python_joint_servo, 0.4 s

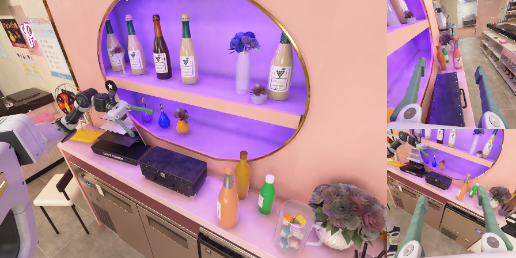R joints 21 68 33 123 -60 38 -119, 419 -331 416, 40 89 -20, 87 -31 39, 124. L joints 13 63 34 125 -56 13 -115, 499 382 362, 71 -67 -20, -70 -65 -29, 124. Torso joints 572. Camera 583 -468 843, 14 83 -55, 98 -21 -7
right.servo_j([0.366, 1.190, 0.574, 2.155, -1.039, 0.658, -2.083])
right.gripper.move(0.124)
left.servo_j([0.234, 1.099, 0.588, 2.177, -0.983, 0.234, -2.007])
left.gripper.move(0.124)
torso.move(0.572)

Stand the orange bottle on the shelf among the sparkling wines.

right.servo_j([0.362, 1.195, 0.562, 2.150, -1.036, 0.656, -2.088])
left.servo_j([0.224, 1.103, 0.580, 2.177, -0.976, 0.228, -2.009])
